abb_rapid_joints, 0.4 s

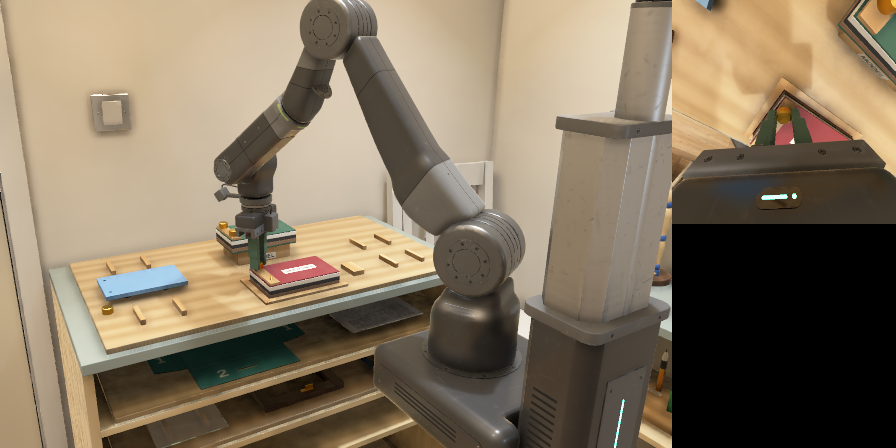R joints -27 45 84 0 51 167, 551 174 68, -1 0 -100, 64 -77 0, 21. Torso joints 420. Base. Camera -579 654 550, 82 -49 -31, -51 -86 1
MoveAbsJ [-26.6,45.3,84.0,0.0,51.0,166.6], vmax, fine, tool0;
g_MoveTo 21.1;
Set_torso [420.3];
Set_base [0.0,0.0,0.0];

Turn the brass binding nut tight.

MoveAbsJ [-26.7,45.2,84.1,0.0,51.0,166.6], vmax, fine, tool0;
g_MoveTo 36.1;
